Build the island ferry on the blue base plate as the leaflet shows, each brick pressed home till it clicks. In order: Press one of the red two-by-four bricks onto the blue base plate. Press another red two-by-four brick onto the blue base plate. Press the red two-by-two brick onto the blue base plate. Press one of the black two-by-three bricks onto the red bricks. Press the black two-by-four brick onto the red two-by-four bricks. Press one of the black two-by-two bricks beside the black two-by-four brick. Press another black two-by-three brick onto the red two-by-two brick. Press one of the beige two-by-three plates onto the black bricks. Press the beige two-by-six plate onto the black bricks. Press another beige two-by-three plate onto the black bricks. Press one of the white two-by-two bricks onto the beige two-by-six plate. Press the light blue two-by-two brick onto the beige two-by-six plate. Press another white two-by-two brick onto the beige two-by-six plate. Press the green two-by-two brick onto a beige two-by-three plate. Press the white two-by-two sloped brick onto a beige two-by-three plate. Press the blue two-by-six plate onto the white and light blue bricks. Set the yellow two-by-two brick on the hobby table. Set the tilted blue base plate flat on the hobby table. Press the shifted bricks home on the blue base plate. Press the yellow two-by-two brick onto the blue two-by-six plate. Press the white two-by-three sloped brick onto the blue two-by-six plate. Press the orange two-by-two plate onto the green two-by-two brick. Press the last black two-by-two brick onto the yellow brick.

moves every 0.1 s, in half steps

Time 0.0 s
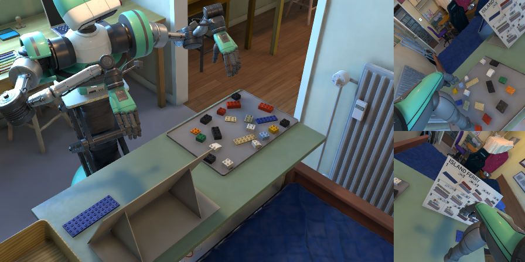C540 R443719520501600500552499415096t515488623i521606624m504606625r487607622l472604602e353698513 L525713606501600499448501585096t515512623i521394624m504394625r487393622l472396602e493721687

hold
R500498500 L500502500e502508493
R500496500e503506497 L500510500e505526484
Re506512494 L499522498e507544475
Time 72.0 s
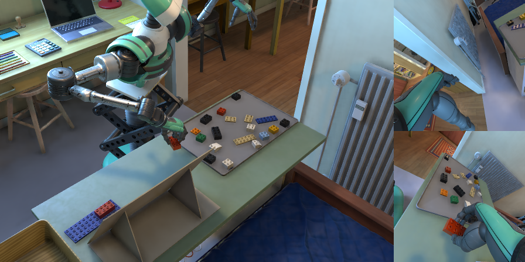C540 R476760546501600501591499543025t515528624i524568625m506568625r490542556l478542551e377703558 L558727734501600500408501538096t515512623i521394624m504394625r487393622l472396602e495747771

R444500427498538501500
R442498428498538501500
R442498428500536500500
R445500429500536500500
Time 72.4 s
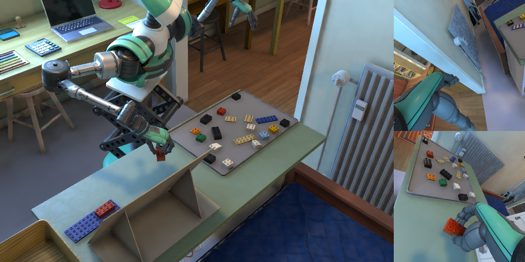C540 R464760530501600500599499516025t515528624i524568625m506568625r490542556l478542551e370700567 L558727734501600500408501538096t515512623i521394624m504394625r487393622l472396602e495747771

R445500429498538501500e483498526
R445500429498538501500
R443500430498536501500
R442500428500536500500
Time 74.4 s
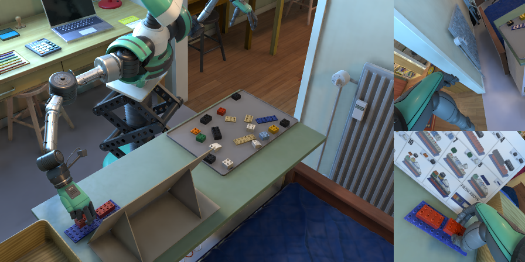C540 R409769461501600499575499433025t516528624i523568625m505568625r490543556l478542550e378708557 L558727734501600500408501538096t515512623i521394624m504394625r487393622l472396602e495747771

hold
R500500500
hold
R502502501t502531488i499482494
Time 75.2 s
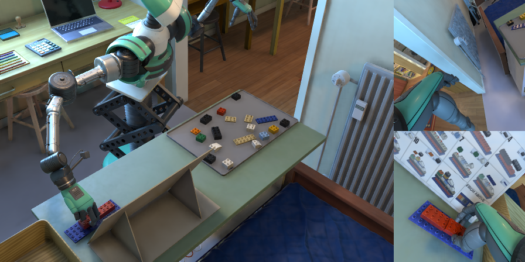C540 R411772462502600499576498435025t515528624i524568625m505568625r490543556l478542550e377708557 L558727734501600500408501538096t515512623i521394624m504394625r487393622l472396602e495747771

R501506502
R500504500
R500504500
hold
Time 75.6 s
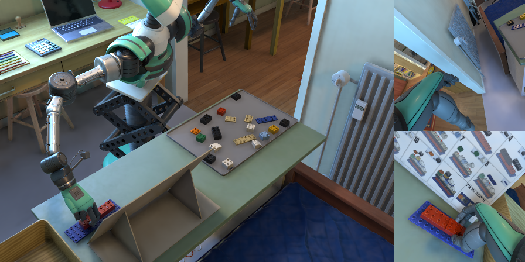C540 R411772463502600499576498435025t515527624i524568625m505568625r490543556l478542550e377709557 L558727734501600500408501538096t515512623i521394624m504394625r487393622l472396602e495747771

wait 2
R500506500t504539482i497479492m500481491
R499510502t505541481i497478492m500480491
R499514502
R499518502
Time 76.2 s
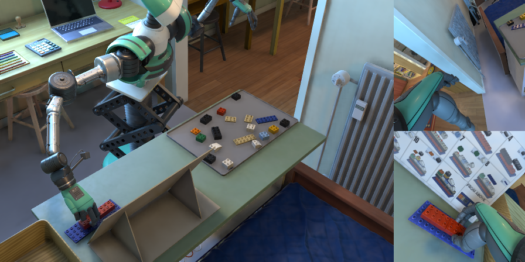C540 R411773463503600498575497434025t515528624i523568625m506568625r490543556l478542550e377709557 L558727735501600500408501538096t515512623i521394624m504394625r487393622l472396602e495747771

R497522503
R497526503
R497530505t506542479
R497534505
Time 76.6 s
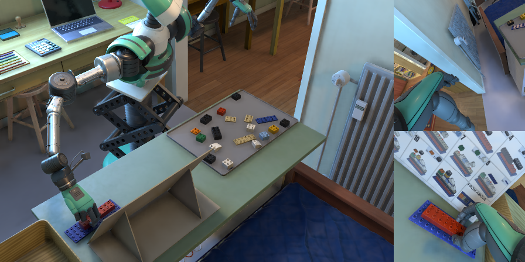C540 R411774463503600498575496434025t514528624i523568625m506568624r490543556l478542550e377709558 L558728735501600500408501538096t515512623i521394624m504394625r487393622l472396602e495747771

R495534506
R495536506
R495540506
R500506494502500499500
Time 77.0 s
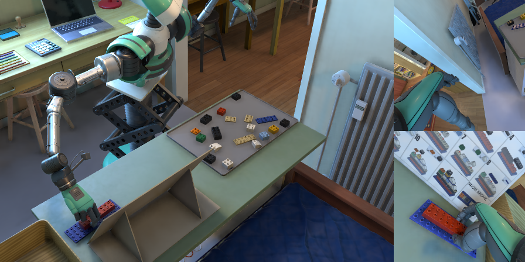C540 R411774463503600497575496434025t514530623i523569625m506570625r490543556l478542550e377710558 L558728735501600500408501538096t515512623i521394624m504394625r487393622l472396602e495747771

R501504496502498501500
hold
R499506502
hold
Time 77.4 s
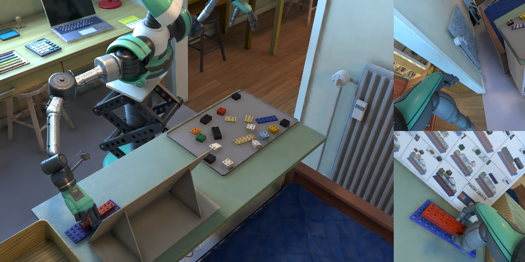C540 R411774463503600498575496434025t515529624i523569625m507569625r490543556l478542550e377709558 L558727734501600500408501538096t515512623i521394624m504394625r487393622l472396602e495747771

hold
R498502501502500501500t504531487i498483495m499484494
R499500502t501511497i499494499m500494499
R500498500t500499500i500501500m500501500
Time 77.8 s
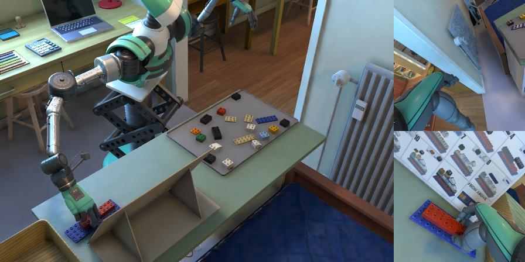C540 R411774463503600499575497434027t515528624i523570625m506569625r490543556l478542550e377709558 L558727734501600500408501538096t515512623i521394624m504394625r487393622l472396602e495747771

Rt500499500 L500500500
Rt500499500i500502500m500502500
R499500498501500502500t500499500i500502500m500502500
R497498490t500498500i500504500m500504500
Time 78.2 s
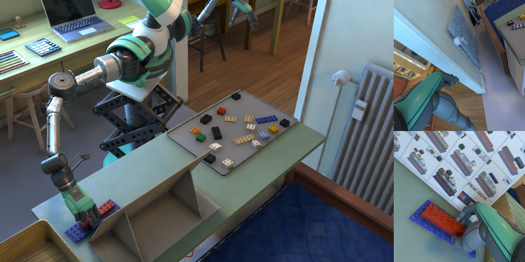C540 R411774463502600499575498434031t514526624i523572625m507572625r490543556l478542550e377709557 L558727734501600500408501538096t515512623i521394624m504394625r487393622l472396602e495747771

R496496487501500504500t500497499i500503500m500503500
R496498487t500498500i500501500m500501500
R497498490501502502500i500498500m500498500
Ri500497500m500497500
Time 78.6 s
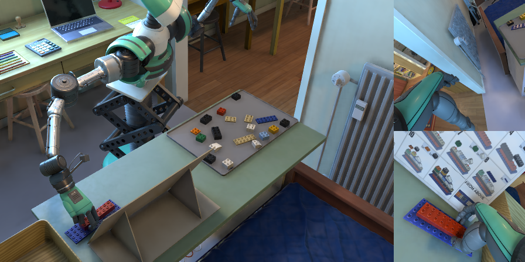C540 R410773460500600500575500434035t514523624i523573625m507573625r490543556l478542550e380709555 L558727734501600500408501538096t515512623i521394624m504394625r487393622l472396602e495747771

Rt500501500
R500500500
Rt501504500i500495500m500496500r500497510l501497509
Rm500496500
Ri500495500m500496500
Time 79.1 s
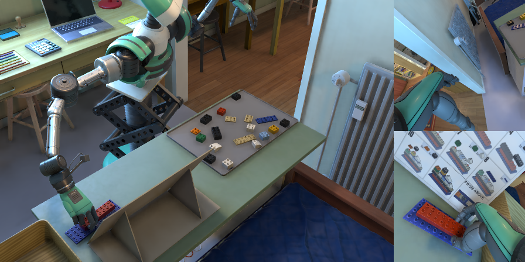C540 R410773460500600500575500434029t515525624i524569626m507569625r490540563l479539557e380709555 L558727734501600500408501538096t515512623i521394624m504394625r487393622l472396602e495747771

Rt501506499i500497499m500497499
Rt502523493i499489497m499490496r500501498l500500499
Rt504538484i498482494m499483493r500500497l501500497
Rt505541481i497479493m499481492
Rt505541481i497478492m499479491r500500497l501501497
